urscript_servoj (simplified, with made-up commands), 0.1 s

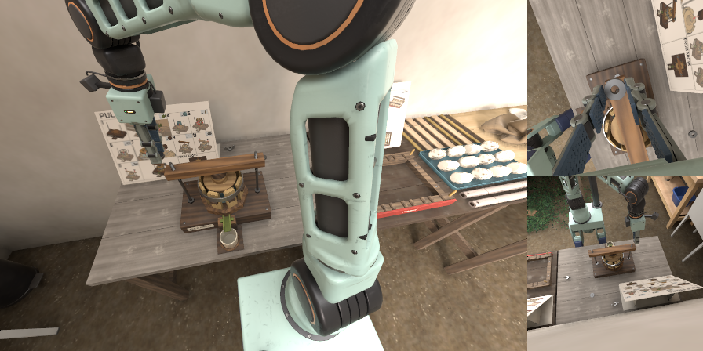R joints -9 17 36 91 -5 67 -43, 411 331 316, 4 16 -99, 100 -3 3, 31. Torso joints 338. Base. Camera -6 120 668, 62 -12 -78, -19 -98 0
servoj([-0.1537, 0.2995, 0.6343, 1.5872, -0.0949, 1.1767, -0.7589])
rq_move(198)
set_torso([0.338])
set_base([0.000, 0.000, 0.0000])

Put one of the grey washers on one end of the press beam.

servoj([-0.0956, 0.2933, 0.6372, 1.6206, -0.0467, 1.1711, -0.8482])
rq_move(213)
